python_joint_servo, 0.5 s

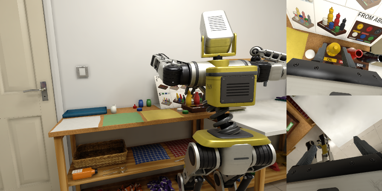R joints 101 94 -72 131 -70 112 -124, 260 -360 192, 0 0 -100, -26 -97 0, 110. L joints 108 10 -105 107 -111 86 -68, 459 3 128, 58 13 -80, 22 -98 0, 44. Torso joints 347. Base. Camera -730 395 301, 99 -3 -15, -4 -100 -4
right.servo_j([1.762, 1.637, -1.251, 2.292, -1.227, 1.953, -2.162])
right.gripper.move(0.110)
left.servo_j([1.890, 0.174, -1.826, 1.873, -1.934, 1.508, -1.193])
left.gripper.move(0.044)
torso.move(0.347)
base.move(0.000, 0.000, 0.000)

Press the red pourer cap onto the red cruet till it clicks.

left.servo_j([1.983, 0.321, -1.726, 2.020, -1.791, 1.582, -1.229])
